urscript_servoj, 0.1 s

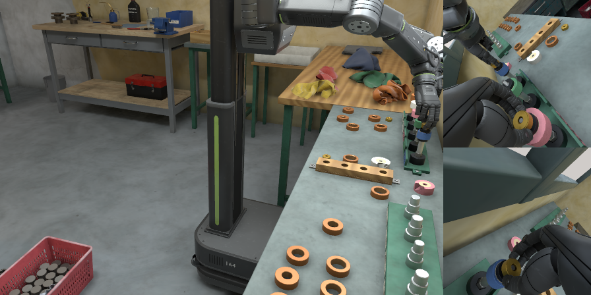R joints 94 9 -129 66 81 -81 133, 609 -152 142, 0 0 -100, 29 -96 0, 19, tips 13 24 104, 20 56 105, 5 55 105, -9 36 47, -18 35 43. L joints 77 16 -93 46 122 -62 -74, 610 47 140, 0 0 -100, 4 100 0, 20, tips 13 -22 105, 20 -56 106, 5 -54 105, -8 -35 50, -18 -34 45. Torso joints 781. Base. Camera 442 -1351 563, -35 83 -43, 92 39 0
servoj([1.6482, 0.1532, -2.2515, 1.1436, 1.4154, -1.4152, 2.3268]) # right
rq_move(195) # right
set_thumb([0.013, 0.024, 0.104]) # right
set_index([0.020, 0.056, 0.105]) # right
set_middle([0.005, 0.055, 0.105]) # right
set_ring([-0.009, 0.036, 0.047]) # right
set_little([-0.018, 0.035, 0.043]) # right
servoj([1.3404, 0.2756, -1.6237, 0.8071, 2.1266, -1.0754, -1.2999]) # left
rq_move(190) # left
set_thumb([0.013, -0.022, 0.105]) # left
set_index([0.020, -0.056, 0.106]) # left
set_middle([0.005, -0.054, 0.105]) # left
set_ring([-0.008, -0.035, 0.050]) # left
set_little([-0.018, -0.034, 0.045]) # left
set_torso([0.781])
set_base([0.000, 0.000, 0.0000])

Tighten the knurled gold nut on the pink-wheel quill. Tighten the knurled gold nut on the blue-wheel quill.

servoj([1.6661, 0.1742, -2.2601, 1.2006, 1.3810, -1.3809, 2.2996]) # right
set_thumb([0.013, 0.023, 0.104]) # right
set_index([0.020, 0.057, 0.105]) # right
set_middle([0.005, 0.056, 0.105]) # right
set_ring([-0.009, 0.037, 0.047]) # right
servoj([1.3465, 0.3106, -1.6384, 0.8789, 2.1074, -1.0113, -1.2044]) # left
set_thumb([0.013, -0.021, 0.105]) # left
set_index([0.020, -0.057, 0.106]) # left
set_middle([0.005, -0.055, 0.105]) # left
set_ring([-0.008, -0.035, 0.049]) # left
set_base([0.000, 0.000, -0.0001])
